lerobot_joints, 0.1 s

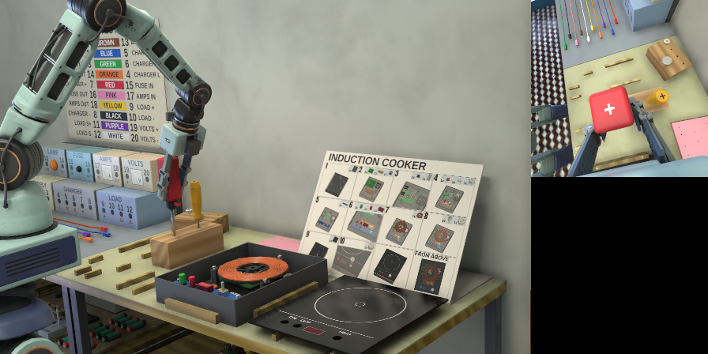R joints 48 31 47 112 4 48 -97, 469 37 193, 1 42 -91, 100 -2 0, 41. Torso joints 377. Base. Camera -723 -1419 613, 71 67 -21, 67 -74 -7
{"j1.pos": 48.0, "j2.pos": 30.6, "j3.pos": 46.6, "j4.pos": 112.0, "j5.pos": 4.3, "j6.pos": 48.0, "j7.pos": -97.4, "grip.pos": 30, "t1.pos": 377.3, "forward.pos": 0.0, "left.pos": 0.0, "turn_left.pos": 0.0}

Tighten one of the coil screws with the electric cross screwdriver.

{"j1.pos": 51.6, "j2.pos": 25.8, "j3.pos": 49.1, "j4.pos": 109.6, "j5.pos": 7.1, "j6.pos": 55.0, "j7.pos": -98.4, "grip.pos": 20, "t1.pos": 377.3, "forward.pos": 0.0, "left.pos": 0.0, "turn_left.pos": 0.0}
